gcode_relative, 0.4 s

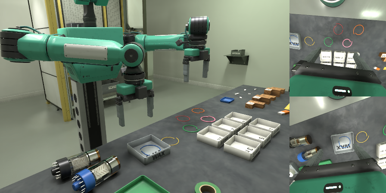R 699 -127 130, 1 1 -100, 0 100 1, 103. L 660 212 214, 0 0 -100, 0 100 0, 110. Camera 1221 -464 394, -78 56 -29, 59 81 -3

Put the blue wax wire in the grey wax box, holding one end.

T1 G91 G1 X-8.8 Y-2.4 Z9.7 A0.0 B0.3 C0.0 S110.0
